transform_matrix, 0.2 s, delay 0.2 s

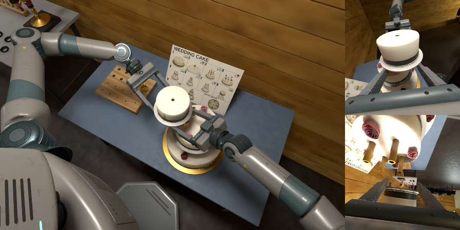R 497 51 370, 1 87 -49, -100 2 0, 99. L 499 169 371, -1 -87 -49, -100 1 0, 100. Base. Camera 231 -172 1116, 30 33 -90, 69 -72 -3
right matrix: -0.005 -1.000 0.014 0.497 -0.491 0.015 0.871 0.051 -0.871 -0.003 -0.491 0.370; gripper: 0.099
left matrix: -0.005 -1.000 -0.013 0.499 -0.485 0.014 -0.874 0.169 0.875 0.001 -0.485 0.371; gripper: 0.100
base: 0.000 0.000 0.000

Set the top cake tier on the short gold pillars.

right matrix: -0.005 -1.000 0.019 0.546 -0.486 0.019 0.874 -0.027 -0.874 -0.005 -0.486 0.380
left matrix: -0.006 -1.000 -0.013 0.549 -0.484 0.014 -0.875 0.090 0.875 0.001 -0.484 0.380
